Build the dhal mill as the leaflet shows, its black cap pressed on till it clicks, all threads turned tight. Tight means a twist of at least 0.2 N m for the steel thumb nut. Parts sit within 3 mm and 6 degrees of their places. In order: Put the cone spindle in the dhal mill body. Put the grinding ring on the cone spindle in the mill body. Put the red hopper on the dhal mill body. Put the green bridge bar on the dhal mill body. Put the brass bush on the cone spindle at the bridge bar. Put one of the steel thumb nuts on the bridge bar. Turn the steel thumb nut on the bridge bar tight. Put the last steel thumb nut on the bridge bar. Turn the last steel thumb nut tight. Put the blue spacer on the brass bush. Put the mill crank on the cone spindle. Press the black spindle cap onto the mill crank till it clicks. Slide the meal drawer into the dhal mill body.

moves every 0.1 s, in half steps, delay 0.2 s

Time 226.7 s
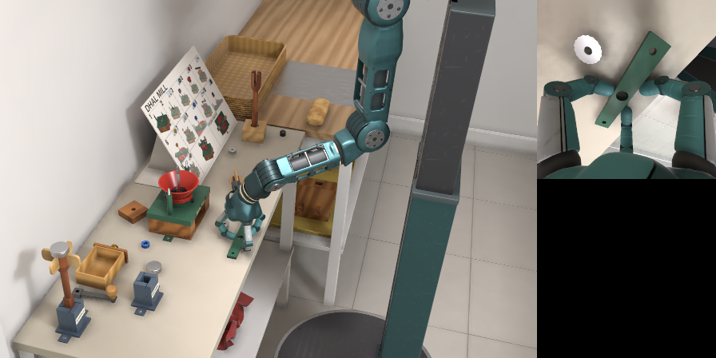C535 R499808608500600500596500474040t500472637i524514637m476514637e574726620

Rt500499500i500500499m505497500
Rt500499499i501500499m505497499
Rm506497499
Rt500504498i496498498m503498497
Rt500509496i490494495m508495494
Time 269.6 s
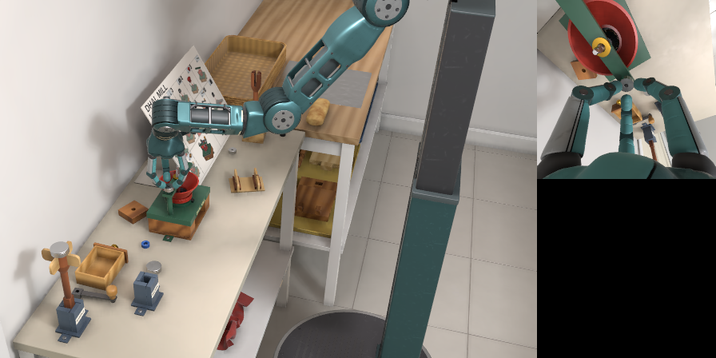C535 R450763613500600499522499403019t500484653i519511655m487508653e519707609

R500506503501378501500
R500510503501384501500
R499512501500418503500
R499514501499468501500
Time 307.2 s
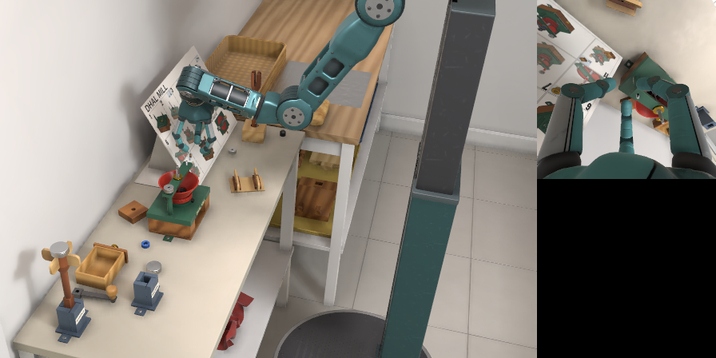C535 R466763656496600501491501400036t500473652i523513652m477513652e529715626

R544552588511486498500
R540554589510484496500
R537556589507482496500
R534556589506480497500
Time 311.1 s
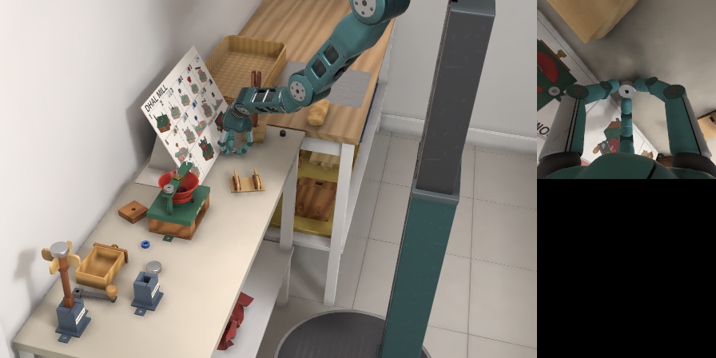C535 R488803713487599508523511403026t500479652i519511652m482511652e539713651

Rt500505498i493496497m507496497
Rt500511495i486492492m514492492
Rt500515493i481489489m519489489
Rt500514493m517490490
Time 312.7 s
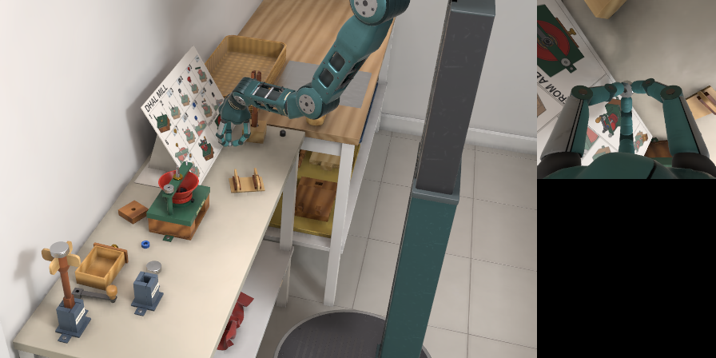C535 R485791706486599508528511405015t500486650i515509651m486508651e545718644

R462446410499478499500
R462446413499478499500
R462444413500480500500
R462444410499480501500
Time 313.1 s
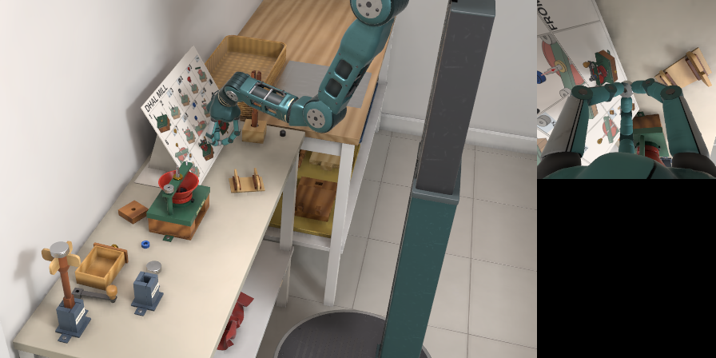C535 R477779688486599506542511410015t500486650i515509651m486508651e548721634

R463446408499480501500
R462446410497478500500
R462444410499478499500
R462446413500480500500
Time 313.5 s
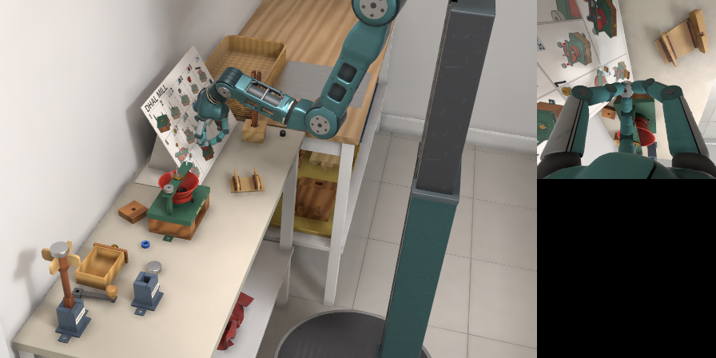C535 R470768669485599504555512417015t500486650i515509651m486508651e549722629

R463452414499482501500
R468472428499484501500
R476492443499486501500
R488518467499492499500
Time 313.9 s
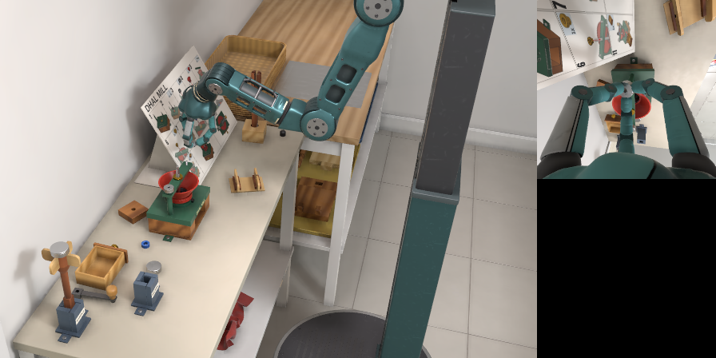C535 R462757651484599502566512426015t500486650i515509651m486508651e545721625

R493528487
R499522499
hold
hold
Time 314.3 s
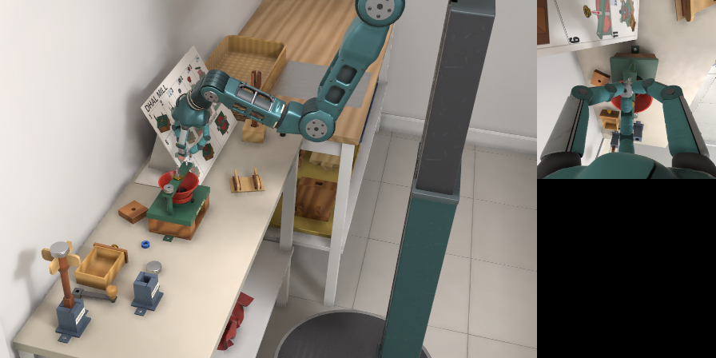C535 R459761645485599501570511429015t500486650i515509651m486508651e543721623

R500500500
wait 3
R500500500503500503500
R501502499507500504500
R503504497510500505500
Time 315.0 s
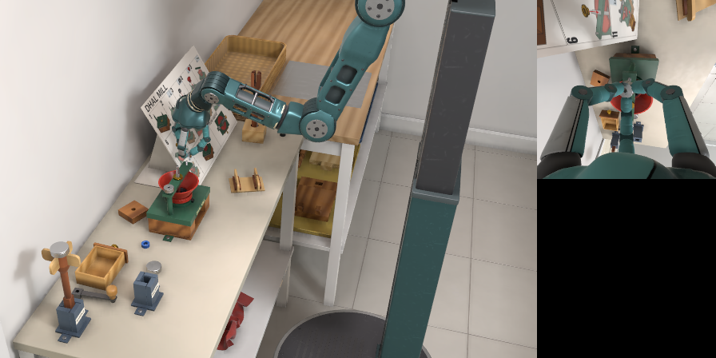C535 R459761645485599500569511429015t500486650i515509651m486508651e544721623

R503504497513500505500
R503504497514500506500
R503504497514500506500
R503504497514500506500
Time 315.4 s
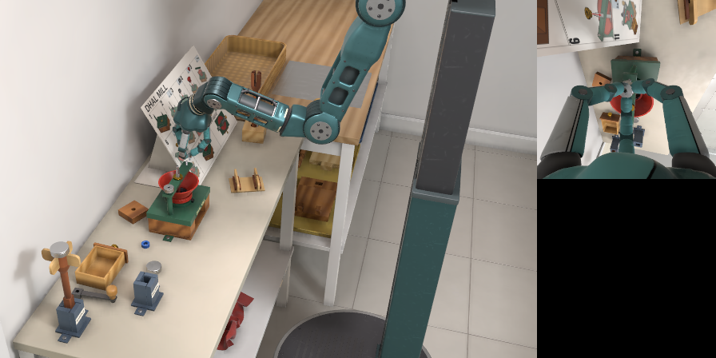C535 R459762645482598507569518430015t500486650i515509651m486508651e546722622

R502504496514500506500
R502506496511500506500
R501506499508500503500
R500504500
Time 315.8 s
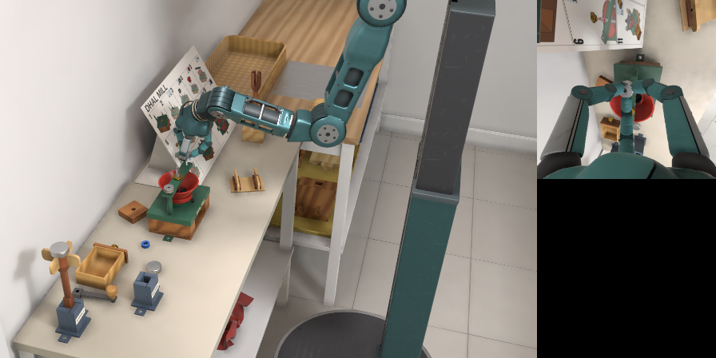C535 R460763644478596517568528432015t500486650i515509651m486508651e550723620

hold
hold
hold
R500502500
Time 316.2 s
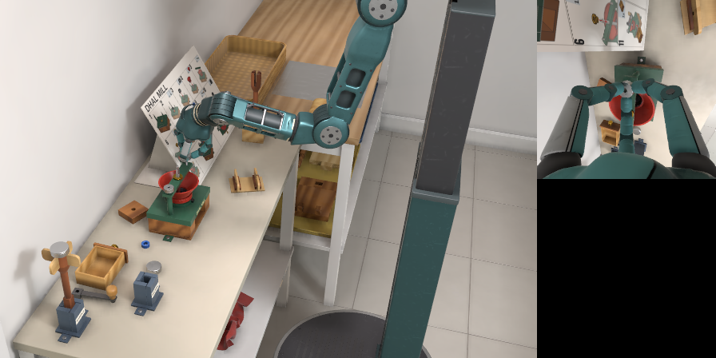C535 R460763644476595520568531433015t500486650i515509651m486508651e551723620

R500506500
R500510500
R500510500
R500510500
R503512500i485492492m515491491
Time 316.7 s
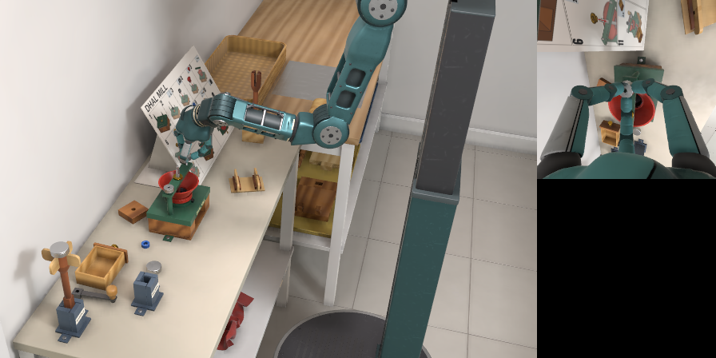C535 R460765644476595520568531433015t500486650i515509651m486508651e551723620

R503510500
hold
R501504501500500500500
hold
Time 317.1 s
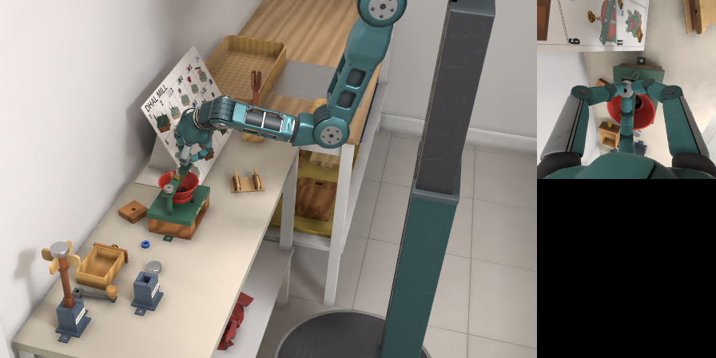C535 R460766644476595520568531433015t500486650i515509651m486508651e551723620

hold
R500500500500500500500
hold
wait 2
Rt500506497i491495496m509494495
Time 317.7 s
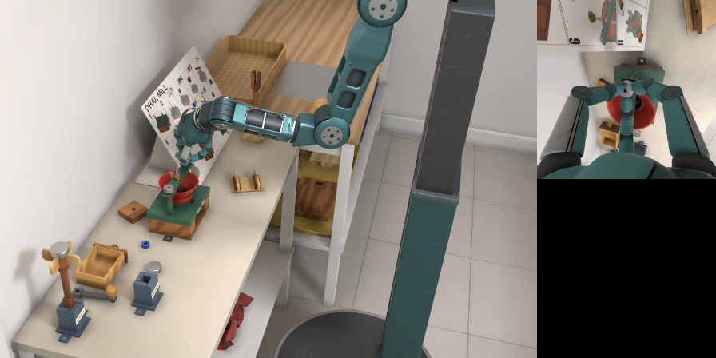C535 R460766644475595521567532433015t500486650i515509651m486508651e551723619

Rt500501499i498499499m502499499
Rt500499500i501500500m499500500
Rt500498500i501501500m499501500
R499500501t500497500i501501499m499501499
Rt500496500i502501499m498501499
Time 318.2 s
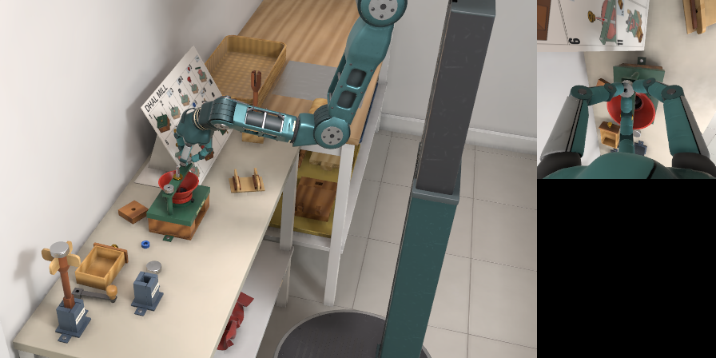C535 R460766644475595520567532433018t500486650i517510651m485509651e551723620

Rt500496501
Rt500497501m499501500
R497496503492500488500t500497501i500500501m498501501
R494486508470500462500t500496501i501501501m498501501
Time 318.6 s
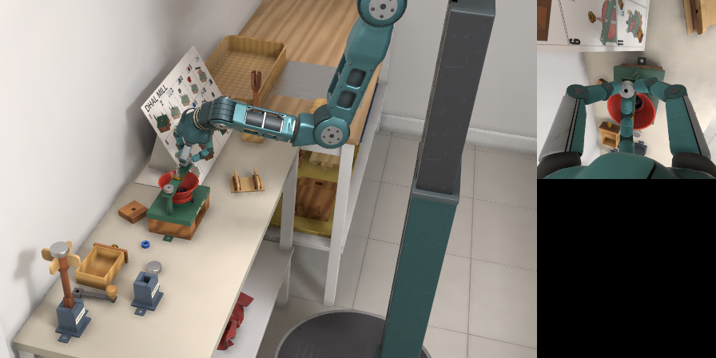C535 R459766644475595520567532433023t500482650i519511650m483510650e551723620

R490478510460500452500t500496501i501501501m498501501
R491482505473498468500t500497501m498501501
R499494501491500487500t500498501i501501501m498501501
hold
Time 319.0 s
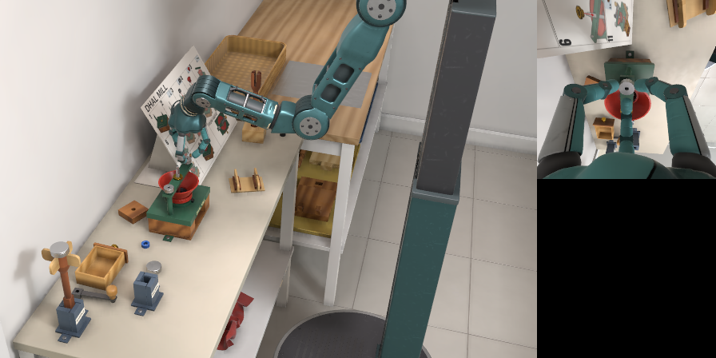C535 R459764645495600504571507430028t500478651i519511651m481511651e539719623

Rt500499501
Rt500503500i497498500m503498500
R500496497t500504500i496498500m504498500
R499498499499484501500t500504500i496498500m504498500
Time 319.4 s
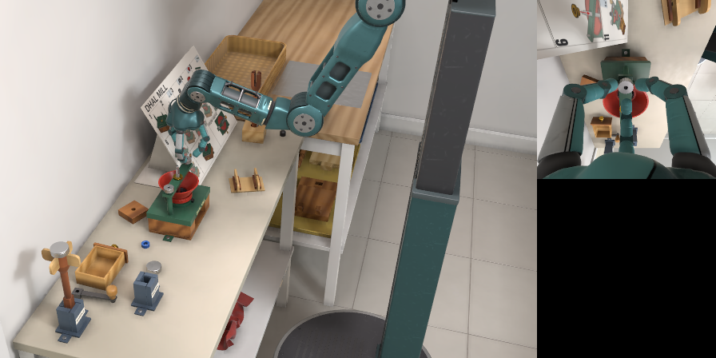C535 R459763645500600500571500430031t500476652i521512652m480512652e536718624

R500504500499444501500t500504500i496498500m504498500
R501512501500426500500t500504500i496498500m504498500
R503514500501450501500t500501500i499499500m501499500
R501514499500500503500t500505498i493496497m507496497
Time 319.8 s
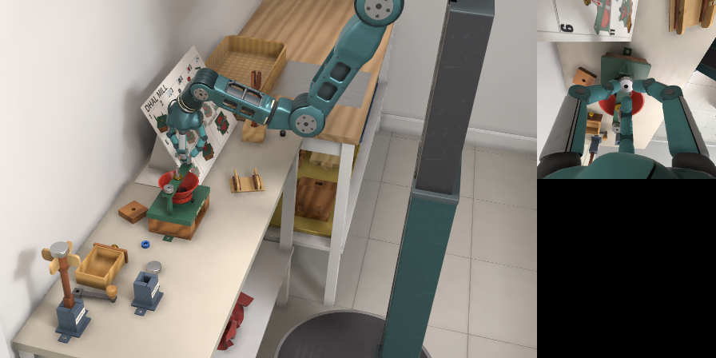C535 R459763645500600500582500443022t500481652i516509652m484509652e538719624

R500510500500558500500t500500501i499500500m501500500
R500508500499600499500t500504498i494496497m506496497
R500510500499620499500
R501510499499626499500t500504498
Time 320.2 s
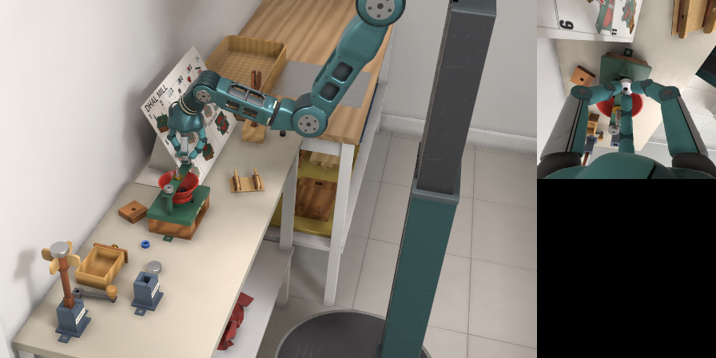C535 R459765645499600500580500439015t500484652i514508652m487508652e538719625

R501508501500626497500
R501508501500628497500t500504499i494496497m506497497
R501508501500626497500i493496497m507496497
R504504502500612497500t500505498i492495496m508495496
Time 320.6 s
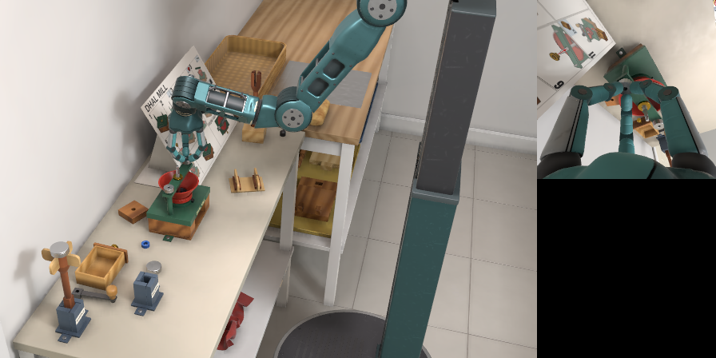C535 R459765644499600499505499400012t500485651i512507651m488507651e528714623

R504492502500568497500t500506498i490495495m509495495
R506484500500512497500
R504484502501446499500t500508497i489494494m512493494
R506488500501400501500i490494494m512493493
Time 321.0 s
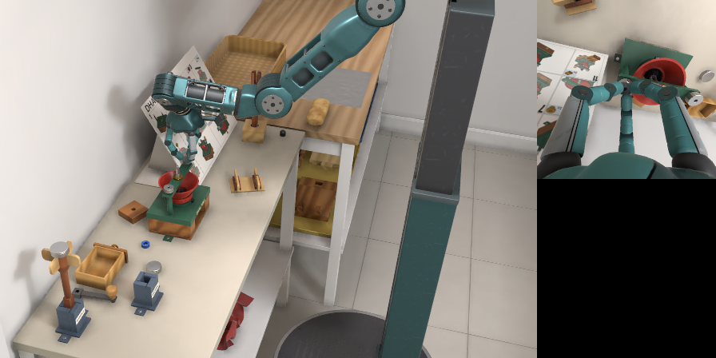C535 R459765645499600499446499416012t500486651i512507651m488507652e516706624

R506496500501380501500t500494503i507504504m493504504
R503498500503388500500m493504504
R499500501501432499500t500495503
hold
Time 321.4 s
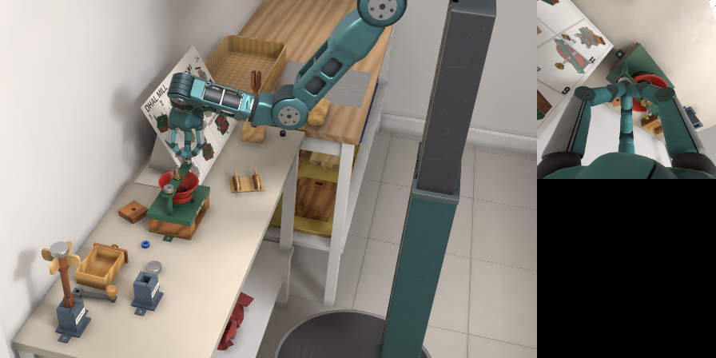C535 R460762645499600499512499401005t500488651i509505650m491505650e525713623

R499502501500498500500
hold
hold
R500500500500454500500
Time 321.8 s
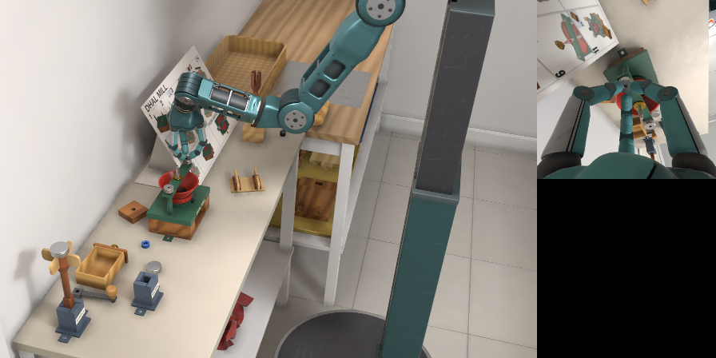C535 R459763645500600500531500405014t500485653i513507652m487507652e530715623

R499502501500406500500
R500508503500380500500
R500510503501386501500
R500514503501426501500
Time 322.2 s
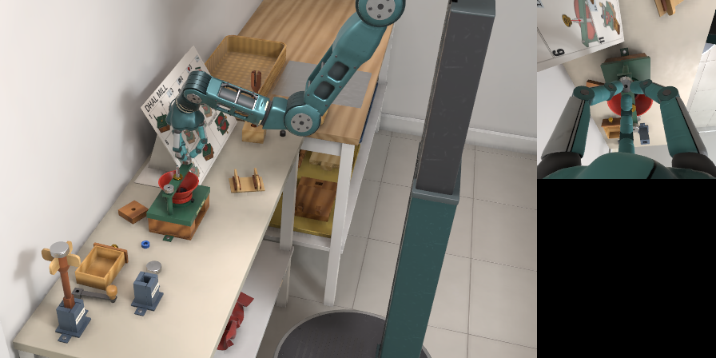C535 R459763645500600500567500426014t500485653i513508652m487508652e534717623

R500514500501478501500
R501514499499542499500
R501514499499590499500
R500514500499618499500i500500501
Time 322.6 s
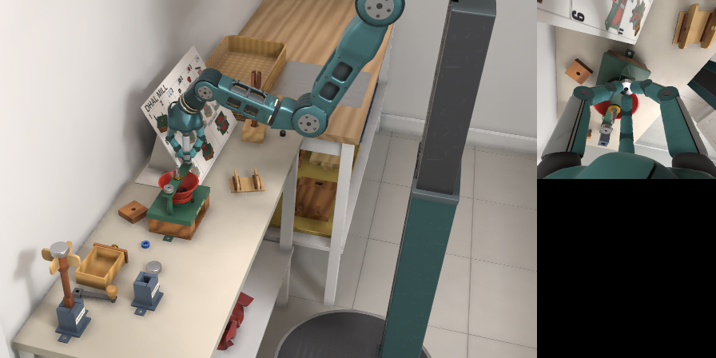C535 R459765645499600501591501458014t500485653i513508652m487507652e539719625

R500514500499624499500
R500514500500628497500
R500512500500626497500
R500512500503626497500
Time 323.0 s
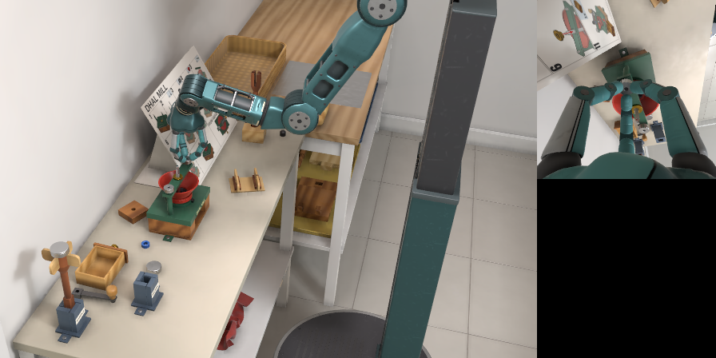C535 R459765645499600499533499406014t500485653i513507652m487507652e532716623

R500510500503622497500i501500501
R500500500503584497500
R501488501500530497500m499501501
R501486501500464497500i501501501
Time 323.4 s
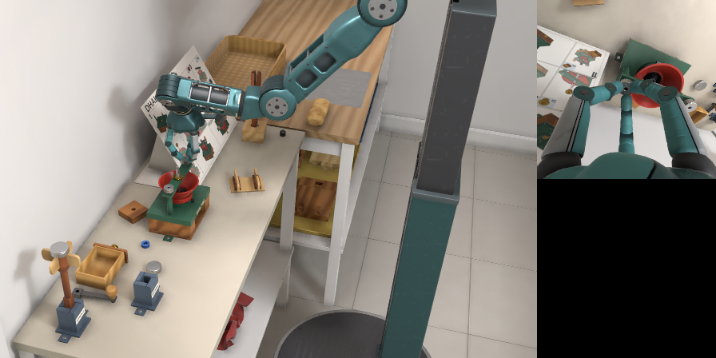C535 R459765645499600500451499413014t500485653i513507652m487508652e518707624

R503492500500412500500
R504498499501384501500i499500500m501500500
R504498499501376501500
R501498501503376500500
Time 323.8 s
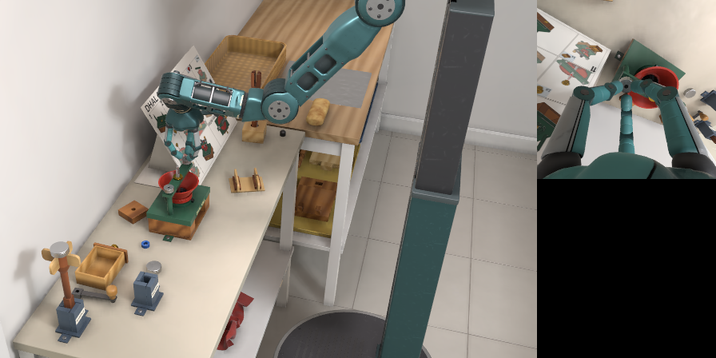C535 R459763645500600499473499404015t500485653i514508653m486508653e520709623

R500502503501378499500
R500506503500378500500
R501510501499382501500
R501514501500420503500
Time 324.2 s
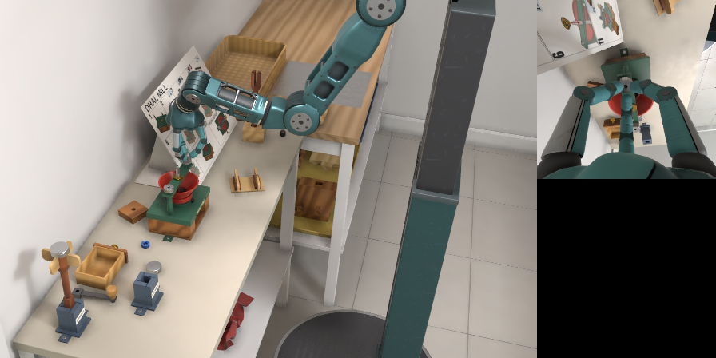C535 R459763645501600500566499425014t500485653i513508653m487508653e533717623

R501516501501472501500
R500514500500536500500
R500514500499586499500
R500514500499614499500i501500500
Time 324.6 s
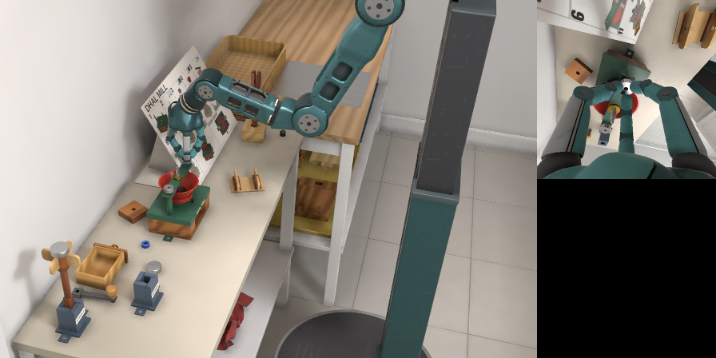C535 R459765645499600500591501459014t500485653i513507653m487508653e539719625

R500514500500626497500
R500514500500628497500
R500512500500628497500
R500512500500626497500t500499500
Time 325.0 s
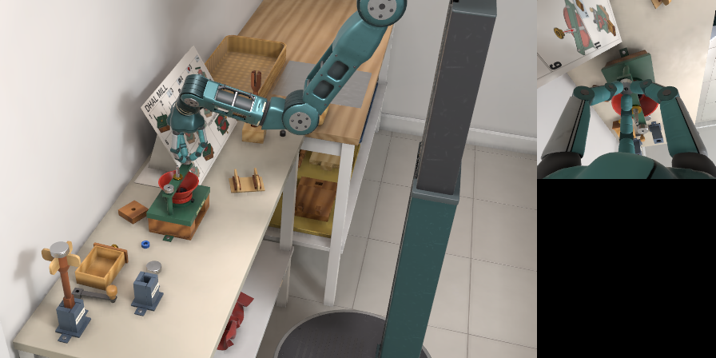C535 R459765645499600499535500406014t500485652i513508652m487508653e532716623

R500510500502624496500
R501500501502588496500m499500500
R501488501
R501486501501472499500
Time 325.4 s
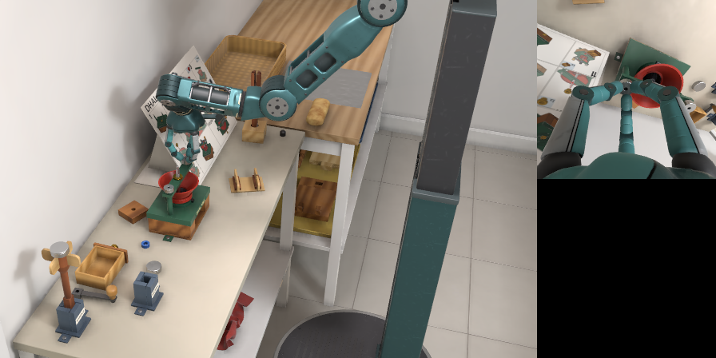C535 R459765645498600499460499408014t500485652i513508652m487508652e518707624

R501490499500416500500
R507496499501384499500
R506498500503376500500
R501500501501376501500
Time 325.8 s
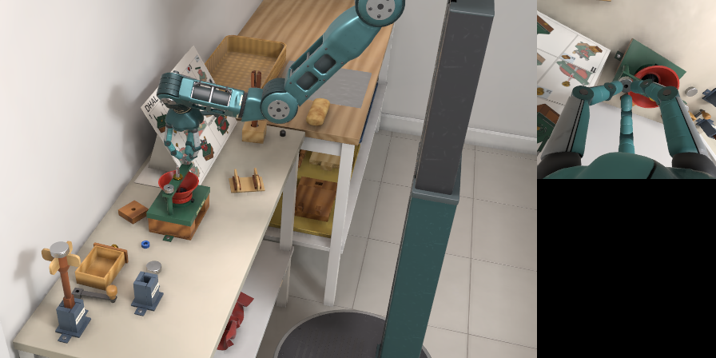C535 R459763645500600499481499402015t500484652i514508653m486508653e520709623

R499502501500376500500
R499506501500376500500
R501510501501380501500
R501514501501416501500
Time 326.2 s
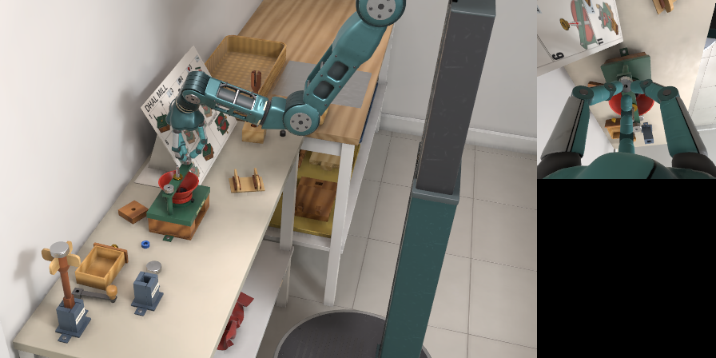C535 R459763645501600500564499423015t500484652i514508653m486508653e533717623

R500514503501466501500
R501512501500530500500
R501512501499582499500
R500512500499614499500m501500500
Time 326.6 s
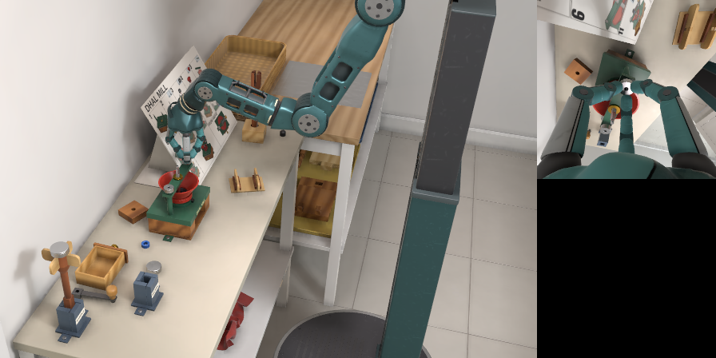C535 R459765645499600501592501460015t500484652i513508652m486508653e539719625

R500512500499624499500t500500501
R500512500500628500500
R500510500500628497500i500500501
R500510500500628497500m501499500
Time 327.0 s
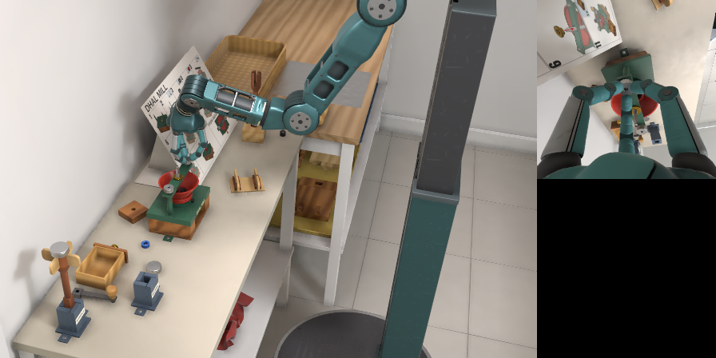C535 R459765645499600499537500407015t500485652i513508652m486508653e533716623

R500510500500626497500
R501500501502592496500i500500501
R501488501502544496500
R501486501
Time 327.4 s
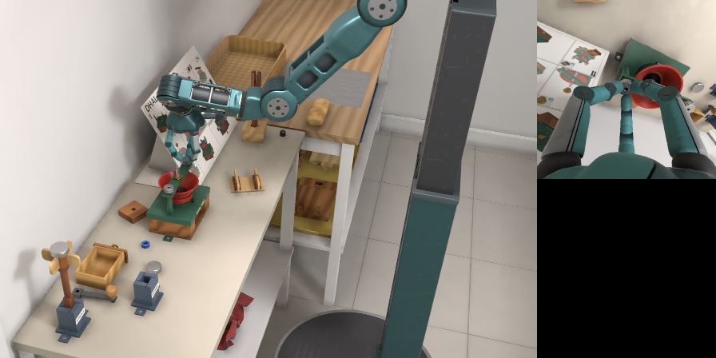C535 R459765645498600499454499411014t500485653i513508652m486508653e519708624

hold
R503494500
R501498499500502500500
hold
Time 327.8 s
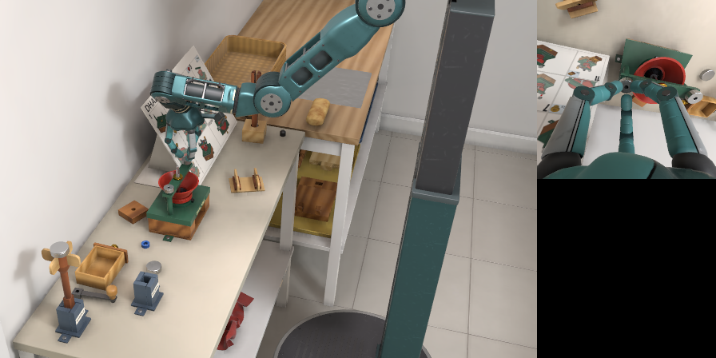C535 R459763645500600500445500416014t500484653i513508653m487507653e515705624

R499500501
R499500501500498500500t500500499i500500499
R499500501501466501500
R499502501501418501500
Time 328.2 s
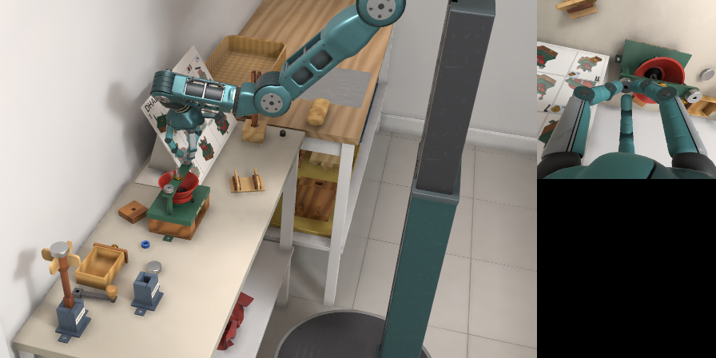C535 R459763645500600500445500417014t500484653i513508653m487507653e515705624

R500502500501386499500
R503500500501376499500
R503500500500376500500
R501500501500376500500
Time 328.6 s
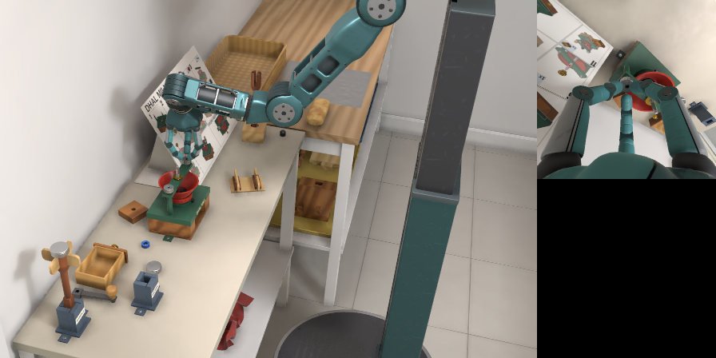C535 R459763645500600500501500400014t500484652i513508652m487507653e522711623

R500504503501376501500
R501510501501378501500
R501514501501412501500
R499516501
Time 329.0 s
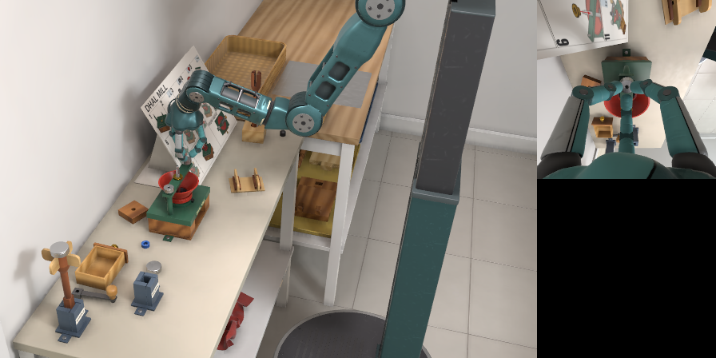C535 R459764645500600501578500437014t500484652i513508652m487507653e535718624

R500514500500524500500m499500500
R501514501499578499500
R499514501499612499500i500500501
R499514501499624499500
